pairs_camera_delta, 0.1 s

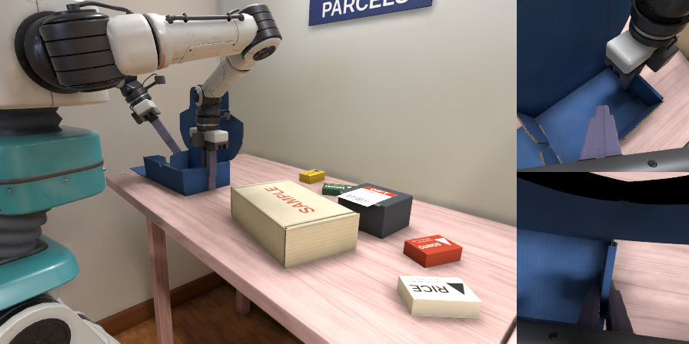R -146 38 954, -2 96 27, 69 21 -70, 9. L -254 -68 984, 53 81 26, 20 17 -96, 0. Base. Camera 1110, 1 -96 -27

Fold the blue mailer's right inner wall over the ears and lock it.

R: position x=+19 y=+6 z=-18 rotation rx=+0.3 ry=+0.0 rz=+0.0 grip=-2 | L: position x=-31 y=-10 z=+43 rotation rx=-2.7 ry=-10.8 rz=+7.0 grip=+1 | base forward=+0 left=+0 turn_left=+0.0
